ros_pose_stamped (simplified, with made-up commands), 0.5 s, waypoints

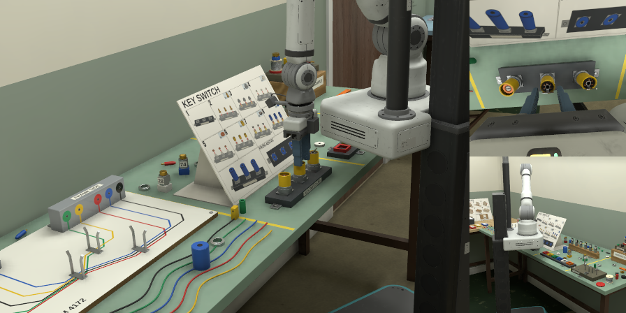R 97 309 86, 0 -1 -100, 43 -90 1, 37. Base. Camera -1121 1277 683, 79 -50 -35, -55 -83 -6
pose: {position: {x: 0.0974, y: 0.3093, z: 0.0856}, orientation: {x: 0.975, y: 0.223, z: -0.001, w: 0.007}}
gripper: {position: 0.0371}
base: {forward: 0.0000, left: 0.0000, turn_left: 0.000}

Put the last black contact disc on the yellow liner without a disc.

pose: {position: {x: 0.1029, y: 0.3177, z: 0.1356}, orientation: {x: 0.975, y: 0.223, z: -0.001, w: 0.007}}
gripper: {position: 0.0151}
base: {forward: 0.0007, left: 0.0000, turn_left: -0.001}
